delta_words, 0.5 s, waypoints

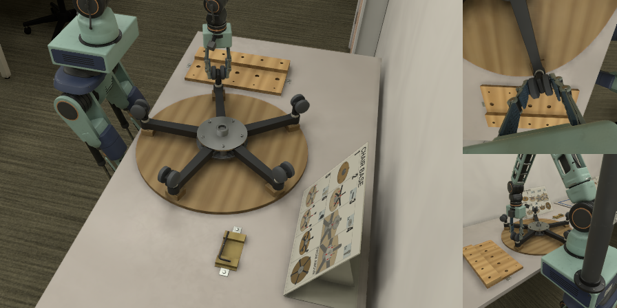R -33 1011 1452, 2 100 5, -100 2 -7, 50. Base. Camera 1116, 1 70 71, 100 -1 0

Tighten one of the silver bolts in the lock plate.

R up 12 tipnear 1 tipleft 1 open 13 B500500500
